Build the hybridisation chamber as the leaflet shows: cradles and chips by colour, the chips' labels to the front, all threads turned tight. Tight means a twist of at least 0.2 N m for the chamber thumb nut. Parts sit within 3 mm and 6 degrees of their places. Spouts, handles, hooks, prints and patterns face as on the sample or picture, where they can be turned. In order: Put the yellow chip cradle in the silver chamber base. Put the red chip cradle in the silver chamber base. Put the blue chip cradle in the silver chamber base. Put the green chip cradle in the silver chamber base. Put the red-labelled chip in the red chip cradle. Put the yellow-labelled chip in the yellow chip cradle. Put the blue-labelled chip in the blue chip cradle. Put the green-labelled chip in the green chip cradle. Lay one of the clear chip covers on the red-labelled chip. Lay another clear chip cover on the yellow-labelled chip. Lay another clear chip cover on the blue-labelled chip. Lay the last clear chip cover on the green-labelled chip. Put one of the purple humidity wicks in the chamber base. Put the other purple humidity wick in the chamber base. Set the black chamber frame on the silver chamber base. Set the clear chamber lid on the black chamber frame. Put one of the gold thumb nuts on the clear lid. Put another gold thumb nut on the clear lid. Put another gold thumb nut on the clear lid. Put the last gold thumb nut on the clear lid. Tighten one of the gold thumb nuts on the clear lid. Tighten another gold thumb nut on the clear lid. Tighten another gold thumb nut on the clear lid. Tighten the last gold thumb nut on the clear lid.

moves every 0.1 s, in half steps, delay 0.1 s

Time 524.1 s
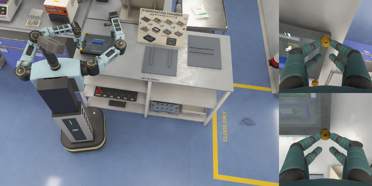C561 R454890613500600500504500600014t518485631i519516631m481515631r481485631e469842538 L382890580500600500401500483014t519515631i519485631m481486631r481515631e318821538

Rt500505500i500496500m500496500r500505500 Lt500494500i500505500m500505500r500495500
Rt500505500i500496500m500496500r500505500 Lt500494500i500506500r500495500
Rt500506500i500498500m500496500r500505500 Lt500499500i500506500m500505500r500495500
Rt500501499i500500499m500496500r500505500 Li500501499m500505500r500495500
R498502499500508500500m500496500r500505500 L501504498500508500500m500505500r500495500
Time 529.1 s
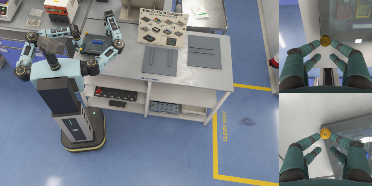C561 R445889614500600500475500403021t519481631i519519631m481518631r481482631e465844541 L382889571500600500600500493021t518519631i519481631m481482631r481518631e312827540

R504498475499358502500 L517498508500358500500
R510498477499358502500 L516500512500358500500
R513498480500358500500 L513500515502358501500
R516498482500358500500 L509500517502358501500
R518498486500358500500 L504498518500358500500
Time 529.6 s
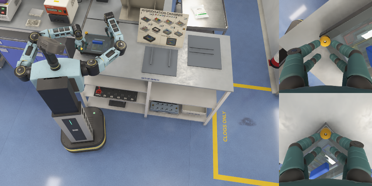C561 R446889610500600500571500430021t519481631i519519631m481518631r481482631e470843537 L387889573500600499555500583021t518519631i519481631m481482631r481518631e318826539

R519498492500358500500 L498498519501358498500
R520498497500358500500 L495498519500358500500
R520498500500358500500 L491498518500358500500
R519498505500358500500 L487498518500358500500
R518500509500358500500 L482500514500358500500e502484497
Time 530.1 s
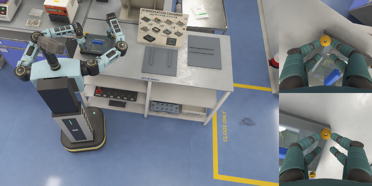C561 R450889608500600500596500527021t519481631i519519631m481518631r481482631e472843535 L387889577500600500455500589021t518519631i519481631m481482631r481518631e321826538

R515500514500358500500 L477502510500358500500e496486499
R509502517500358500500 L476502505500358500500
R505502516500364500500t500505500i500495500m500496500r500505500 L476502502500364500500t500495500i500505500m500505500r500495500
R503502512501398498500 L483502499500398500500
R501500506503438500500t500505500i500495500m500496500 L488502499500438500500t500495500m500505500r500495500
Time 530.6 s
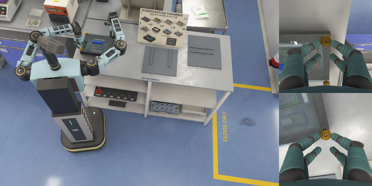C561 R454890612500600499526501597020t519482631i519518631m481518631r481483631e470842537 L383890580500600500400500506020t518518631i519482631m481482631r481518631e319822538

R499500502t500505500i500495500m500496500r500505500 L495500496500472500500t500495500i500505500m500505500r500495500
R498500499500490500500t500505500i500495500m500496500r500505500 L498500496t500495500i500505500m500505500r500495500
Rt500505500i500495500m500496500r500505500 Lt500495500m500505500r500495500
Rt500501500i500499500m500496500r500505500 Lt500500499i500502500m500505500r500495500
Rm500496500r500505500 L500502497i500500499m500505500r500495500
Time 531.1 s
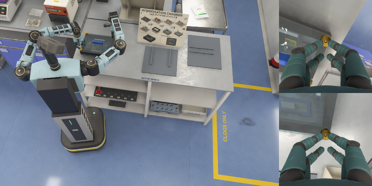C561 R454890613500600500498500600009t519488632i519513632m481512631r481490631e469842538 L382890580500600500402500479008t518512632i519488631m481490631r481510631e318822538

Rt500500499m500496500r500505500 Lt500494497i500507497m500506497r500494497
R498502493500528500500m500496500r500503500 L502502497500526500500t500484494i500521490m500518490r500482490
R497502485500574500500t500502499i500498499m500499499r500501499 L510500497500572500500t501476488i500532480m500529479r500471479
R493500480500614500500t500511495i500485493m500486493r500514492 L518500496500614500500t500473485i500536475m500532476r500468476
R490500477500638500500t500519491i500472485m500474484r500526483 L522500491500638500500m500531477r500469477
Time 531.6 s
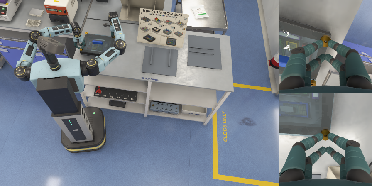C561 R454890612500600500513500599008t518488631i519512631m481508631r481494631e470842537 L382890580500600500400500493008t519512631i519488631m481495630r481505630e319822538

R487500478500646500500t500525486i500464476m500467476r500533475 L521500486501648498500
R483500479498648499500 L517500481501650498500i500536476
R479500484498650499500e501498498 L514500478501650498500
R477500487498650499500 L508502476500648500500
R475500493500650500500 L502502474500648500500
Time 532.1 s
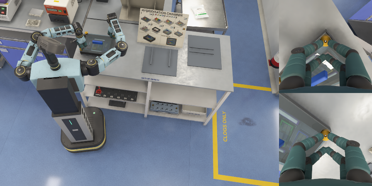C561 R451890609500600500596500528007t518489631i519512631m481506630r481496630e472842535 L387890578500600500454500589008t519512631i519488631m481495630r481505630e321826538

R474500498499648502500 L498502473500648500500
R476500502499648502500 L492502474501648498500
R477500507499648502500 L488502476501648498500
R479500511500648500500 L483502479501648498500
R482500514500648500500 L479502484500648500500
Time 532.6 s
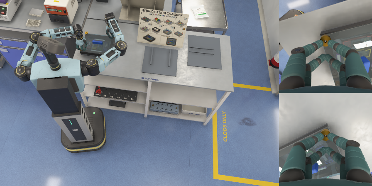C561 R447890610500600500577500436007t519489631i519512631m481506630r481496630e470843537 L387890573500600500548500588008t519512631i519488631m481495630r481505630e318826539

R487500518500650500500 L477502487500648500500
R491500518499650502500 L475502493501650498500
R494500518499638502500 L477502497501638498500
R498500516500620500500 L479502501501620498500
R500500513500602500500 L482502504500604500500
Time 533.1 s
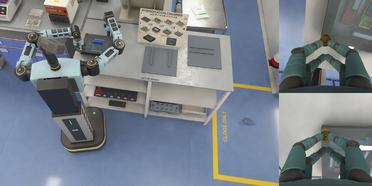C561 R445890614500600500480500402007t519488631i519512631m481506630r481496630e465844540 L383890570500600500600500499008t519512631i519487631m481495630r481505630e312828540

R502500511502594501500 L485502506498594499500
R503500510502590501500 L487502508498590499500
R504500508502590501500 L487502510500590497500
R507500508500590500500 L489502512500590497500
R507500508500590500500 L490502513501590498500
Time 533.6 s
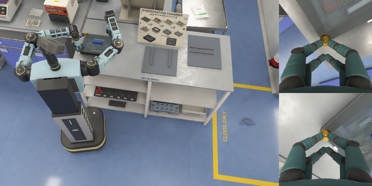C561 R447890616500600500417500444007t519488631i519512631m481506630r481496630e463844542 L379890572500600500571500429008t519512631i519488631m481495630r481505630e309830540

R508500506500590500500 L493502512500590500500
R509500504502590501500 L495502514500590500500
R510500503502590501500 L496502515498590499500
R510500500502590501500 L496502515498588499500
R508500499501580498500 L499502512500578500500
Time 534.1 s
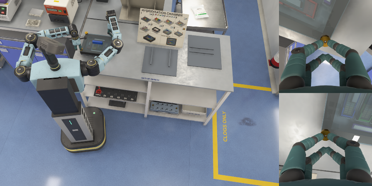C561 R450890617500600499400500500007t518489631i519512631m481506630r481496630e462845542 L378890574500600500519500402007t519511631i519488631m481495630r481505630e309831540

R506500499501562498500 L500500510500560500500
R497500500500490500500 L498500499500490500500
hold
hold
L497500498
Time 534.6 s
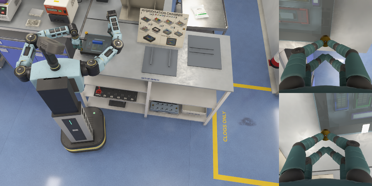C561 R451890617500600499403500523007t519489631i519512631m481506630r481496630e463845542 L378890575500600500496500400007t519511631i519488631m481495630r481505630e310831540

hold
L497500500500502500500
L496502505500528500500
L497502510500556500500
L500502513500576500500
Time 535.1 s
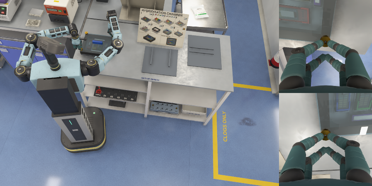C561 R450890617500600499402500520007t519489631i519512631m481506630r481496630e463845542 L378890575500600500494500400007t519511631i519488631m481495630r481505630e309831540

L502502514500584500500
L505502514502588501500
L506502512502586501500
L504502508500566500500
L504504505500542500500
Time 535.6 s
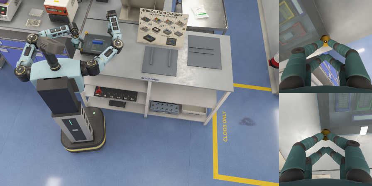C561 R450890617500600499402500521007t519489631i519512631m481506630r481496630e463845542 L379890578500600500440500420007t520511631i519488631m481495630r481505630e312832540

R498498499500500500500 L497500498500492500500
hold
hold
hold
hold
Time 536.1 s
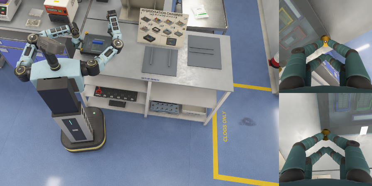C561 R451890617500600499402500521007t519489631i519512631m481506630r481496630e463845542 L379890578500600499436499423007t519511631i519488631m481495630r481505630e312832540

R500500500501514498500 L499500502502506501500
R503502500503528500500 L499500502503512500500
R504502501503540500500 L500502503503516500500
R504502501501542498500 L500502503500518500500
R503502502501530498500 L500502503500514500500
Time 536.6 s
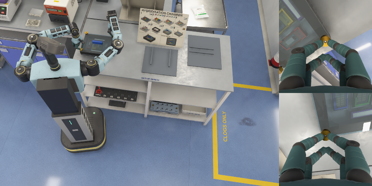C561 R451890617500600500406500533007t518489631i519512631m481506630r481496630e463845542 L379890578500600501433500426007t520511631i519488631m481495630r481505630e312832540

R500502503500518500500
R500502503 L500502500
L500502500500504500500
hold
hold
Rt501523487i500467479m500472480r500528479 Lt498477488i500534479m500527481r500473481
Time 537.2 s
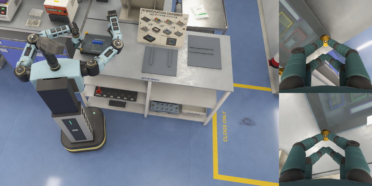C561 R451890616500600499410500544007t517488631i519512631m481506630r481496630e463845542 L379890579500600500429500429007t521511631i519488631m481495630r481505630e313832540

Rt501511494i500481490m500487491r500513491 L501502498t499488494i500519490m500512492r500488492
R499500502t501498499i500500498m500506499r500492499 Lt499502499i500500498m500493500r500507500
Rt501493500i500507500m500513501r500485501 L501500498t499507500i500493499m500486501r500514501
R500498500t501492501i500509501m500512502r500486502 Lt498508500i500492500m500487502r500513502
Rt501492501i500510501 L498496496t498508501i500492501
R498494496i500505501 Li500497501
Rt500499500i500501500 Lt499501500
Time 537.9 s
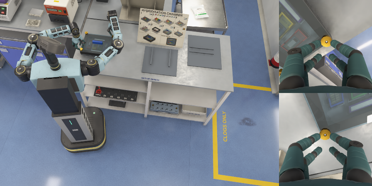C561 R452890617500600499411500546022t519481631i519519631m481517631r481483631e463845542 L380890579500600500428500430021t519519631i519482631m481483631r481517631e313832540

Rt500502500i500499500 Lt500499500
Lt500498500
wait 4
L497498498
hold
hold
hold
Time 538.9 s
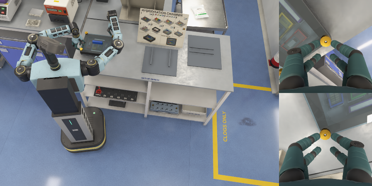C561 R452890617500600500411500546022t519481631i519520631m481519631r481481631e463845542 L379890579500600500428500430022t518519631i519481631m481481631r481519631e313832540

R498484496 L498484496
R498466496 L498468496
R498444496 L498446496
R498434496 L498434496
R497450498 L497450498
R497476498 L498476499
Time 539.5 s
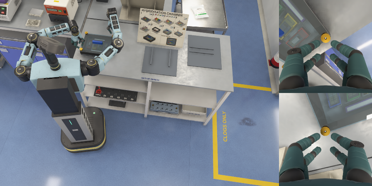C561 R452881617500600500411500546022t519481631i519520631m481519631r481481631e463841543 L379881579500600500428500430022t518519631i519481631m481481631r481519631e312828540

hold
hold
R500500497
L498500496
hold
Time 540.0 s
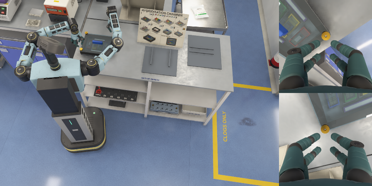C561 R452880617500600500411500546022t519481631i519520631m481519631r481481631e463841543 L379879579500600500428500431022t518519631i519481631m481481631r481519631e313827540

hold
B500499497
B500495487
B500489472
B499483458
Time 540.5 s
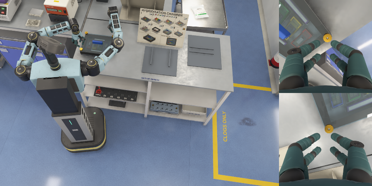C561 R456879615500600500412501548022t519481631i519520631m481519631r481481631e465841541 L383880579500600500426500432022t518519631i519481631m481481631r481519631e315827541

B498478447
B498475438
L498498496500500500500 B498473432
L495498496 B498471429
B498471428
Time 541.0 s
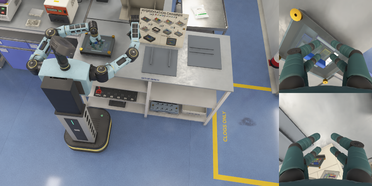C561 R503880591500600500425500567022t519481631i519520631m481519631r481481631e491841519 L423880572500600500413500451022t518519631i519481631m481481631r481519631e345827550

B498473431
B498475437
B498479447
B499483458
B500488471
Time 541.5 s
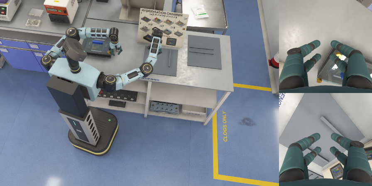C561 R543880555499600500443500582022t519481631i519520631m481519631r481481631e516841487 L461880555500600500404500473022t518519631i519481631m481481631r481519631e381827553

B500494485
L496500502
hold
hold
hold
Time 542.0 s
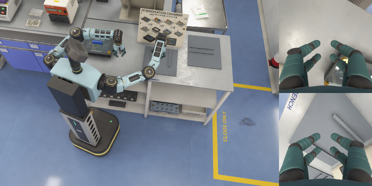C561 R548879549500600500446500584022t519481631i519520631m481519631r481481631e520841479 L466880552500600500403500476022t518519631i519481631m481481631r481519631e389827552

hold
hold
hold
hold
hold
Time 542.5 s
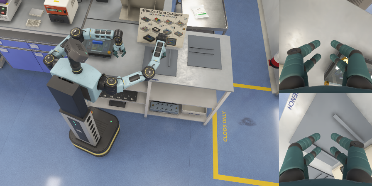C561 R549880548500600500447500584022t519481631i519520631m481519631r481481631e520841479 L467880552500600500403500477022t518519631i519481631m481481631r481519631e390827552

hold
R494498498500498500500 L494498501500498500500
R479498501500490500500 L484500511500490500500
R460500507500476500500 L469500524500474500500
R436500512500442500500 L450502542500442500500
R418500515500408500500 L435502556500408500500
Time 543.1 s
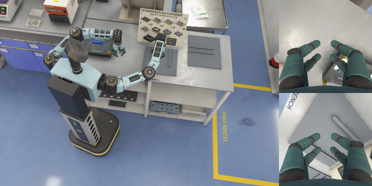C561 R545880549500600500439500579022t519481631i519520631m481519631r481481631e521842478 L464880554500600500405500467022t518519631i519481631m481481631r481519631e386827555

R409500517500384500500 L428502561500382500500
R411502515500372500500 L428502561500370500500
R416502514500370500500 L434502558500366500500
R420502512499368502500 L438502556500366500500
R425500513499368502500 L442500554500366500500
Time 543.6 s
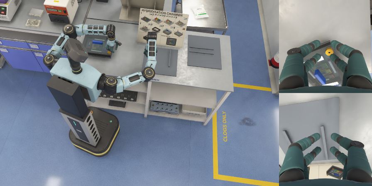C561 R529880552501600500401501515022t519481631i519520631m481519631r481481631e521843478 L451880566500600500456500410022t518519631i519481631m481481631r481519631e374827560

R428500513499368502500 L443500552500366500500
R430500512500368500500 L444500550500364500500
R430502512502366501500 L444502548500364500500
R432500511500366503500 L445502546500364500500e460492507
R433500512499368502500 L448502546500366500500
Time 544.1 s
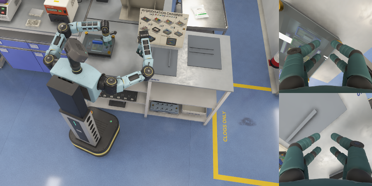C561 R514881555501600500433501426022t519481631i519520631m481519631r481481631e519843481 L440881578500600500551499414022t518519631i519481631m481481631r481519631e364827563

R434500510500368500500 L449500544500366500500
R434500510500368500500 L449500544499366502500
R437500510500368500500 L449500544500364503500
R436500512500366500500 L449500544500364503500
R437502510500366500500 L450502545502364501500
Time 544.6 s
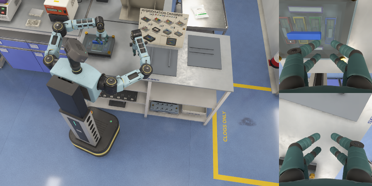C561 R500881558501600500525500403022t519481631i519520631m481519631r481481631e517843485 L429881587500600499600500497022t518519631i519481631m481481631r481519631e355825564

R436502512499368502500 L452502544500366500500
R437502510499368502500 L449502544500366500500e477494500
R436500512500368503500 L449502544500366500500
R434500510502366501500 L449500544500366500500
R434500510502366501500 L448500546502366501500
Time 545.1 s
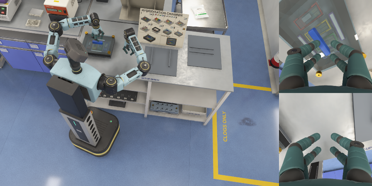C561 R486882561500600499594500467022t519481631i519520631m481519631r481481631e513843491 L418882597500600500557500582022t518519631i519481631m481481631r481519631e349824564

R432502511500368500500 L448500546502364501500
R432502511500368500500 L445502549500364500500
R430502512500368500500 L445502549500364500500
R428502513500368500500 L443502552500366500500
R425500513499368502500 L442502554500366500500e493500500
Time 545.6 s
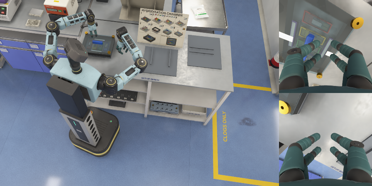C561 R472882564500600500580500560022t519481631i519520631m481519631r481481631e508842497 L407882608500600500461500592022t518519631i519481631m481481631r481519631e344824564

R419500514499368502500 L438502556500366500500e497496500
R416502514500368503500 L432500559500368500500
R413502515502376501500 L432500559502374501500
R425502513502400501500 L441500551502400501500
R443500509500430500500 L455500539502430501500
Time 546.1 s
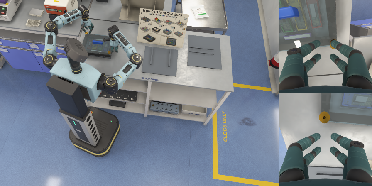C561 R455883567500600500495500600022t519481631i519520631m481519631r481481631e498840505 L393883621501600500402501519022t518519631i519481631m481481631r481519631e341824564

R466500505500460500500 L473500522500460500500
hold
hold
hold
hold
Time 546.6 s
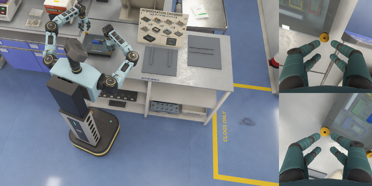C561 R447883569500600500464501593022t519481631i519520631m481519631r481481631e493840509 L387883626501600500401501486022t518519631i519481631m481481631r481519631e342825564

hold
hold
R504500495 L504498495
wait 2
L502498497
hold
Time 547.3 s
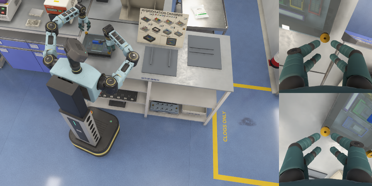C561 R447883569500600500464500593022t519481631i519520631m481519631r481481631e493840508 L388883626500600500401500487022t518519631i519481631m481481631r481519631e342825564

hold
R502510497 L501510496
R502522497t500505500i500495500m500495500r500505500 L504520495t500495500i500505500m500505500r500495500
R501530498 L502528497
R501530498t500505500i500495500r500505500 L502528497t500495500i500505500m500505500r500495500
R500522497t500505500i500495500m500495500r500505500 L501520496t500495500i500505500m500505500r500495500
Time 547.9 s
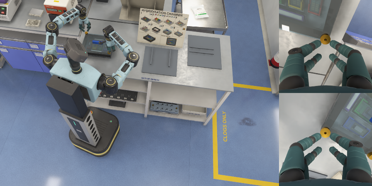C561 R447886569500600500464500593016t519484631i519517631m481516631r481484631e494841508 L388886626500600500401500487016t518516631i519484631m481484631r481516631e343826564

Rt500505500i500495500m500495500r500505500 L501510496502502501500t500495500i500505500m500505500r500495500
R501502496t500505500i500495500m500495500r500505500 Lt500498500i500505500m500505500r500495500
Rt499500500i500495500m500495500r500505500 Lt500501500i500501500m500505500r500495500
Rt500499500i500499500m500495500r500505500 Lm500505500r500495500
Rm500495500r500505500 Lm500505500r500495500
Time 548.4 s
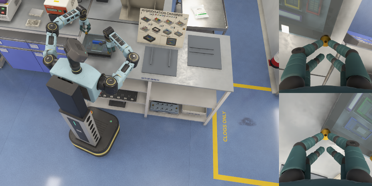C561 R447889568500600500464500593007t519489632i519512632m481509631r481491631e494842508 L388889626500600500401500487009t518513632i519488632m481491631r481509631e343827564

Rt500506498i500492497m500494497r500506497 Lt500490496i500515494m500512494r500488494
Rt500516493i500478489m500481489r500519489 Lt500481491i500528485m500524485r500476485
R502502494500526500500t500524487i500467479m500470479r500530478 L502500497500524500500t500474485i500537475m500532475r500468475
R502502487500572500500t500526485i500463475m500468476r500532476 L511500496500568500500
R501502478500614500500m500469477 L518500493500606500500
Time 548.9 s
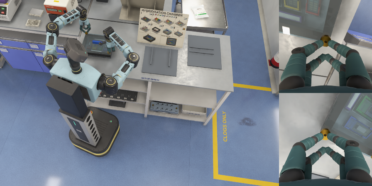C561 R448889568500600500471500596007t519488631i519511631m481505630r481495630e494842508 L389889626500600500400500495009t518513631i519488631m481495630r481505630e343827564

R498502476500638500500 L520500490500628500500
R494502475500644500500 L520500487500636500500r500470477
R488502476500646500500 L518500483502638501500
R483502479500648500500e494520501 L513500480502638501500
R481502483498648499500 L510500477500638500500
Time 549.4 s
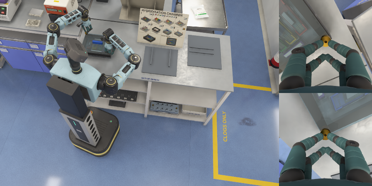C561 R447889564500600501564500576007t519488631i519511631m481505630r481495630e496844506 L393889624500600500437500577009t518513631i519488631m481495630r481505630e344829565

R477502487499648502500 L505500476500638500500
R476502492500648500500 L501500476500638500500
R475502496500648500500e486502509 L495500476500638500500
R476502502499648502500e483492512 L493500477500638500500e481498495
R477502507499648502500 L489500479501636498500
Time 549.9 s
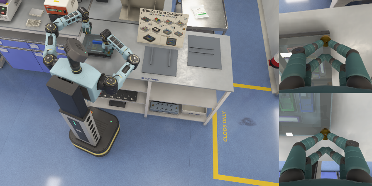C561 R442889562501600500598499479007t519488631i519511632m481505630r481495630e494847507 L393889620500600500533500594009t518513631i519488631m481495630r481505630e341829564

R480502513499648502500 L486500482501636498500
R483502515500646500500 L482500487500638500500
R488502519502646501500 L480500490500638500500
R493502520502648501500 L479500494500638500500
R497502520502648501500 L478500499500638500500
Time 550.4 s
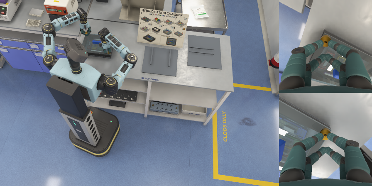C561 R439889565501600500528500404007t519488631i519511632m481505630r481495630e490846510 L390889617500600500598500522009t518513631i519488631m481495630r481505630e336829563

R501502521500648500500 L479500501500638500500
R507502520502648501500 L480500507498638499500
R512502517502648501500 L483500509498638499500e500500500
R516502515502648501500 L485500513500638500500
R520502510500646500500e500500500 L491500516500638500500
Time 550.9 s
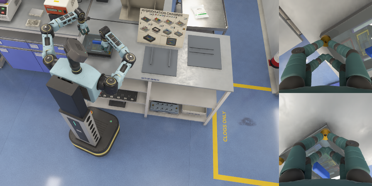C561 R440889570500600500421500439007t519488631i519511631m481505630r481495630e487848511 L385889618500600500562500422009t518513631i519488631m481495630r481505630e332830563

R521502506500648500500e504500498 L494500518500638500500
R522502501501648498500 L498500519500638500500
R522502497501648498500 L503500520500638500500
R519502495501622498500t500523487i500467478m500473480r500527480 L503500515500614500500t501477487i500534478m500527480r500473480
R512502494500576500500t500512493i500481489m500487491r500513491 L504500508500570500500t501488494i500520490m500513492r500487492
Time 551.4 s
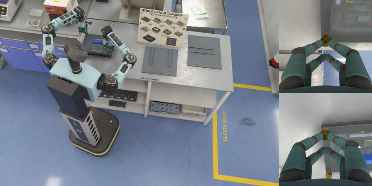C561 R444889571500600500405500530007t519488631i519511631m481505630r481495630e488848510 L384889623500600500477500403009t518513631i519488631m481495630r481505630e335831563

R505502496500532500500t500499499i500500498m500506500r500494500 Lt500501499i500501498m500494500r500506500
R501500498500506500500t500494500i500507500m500513502r500486502 L502498497500506500500t500506500i500494499m500487501r500513501
R498498499500488500500t500493501i500509501r500487502 L499496494500486500500i500492500
R496494499502468501500t500492501 L499494492500466500500
R491494498502438501500t500496500i500504500 L498494486500436500500i500497501
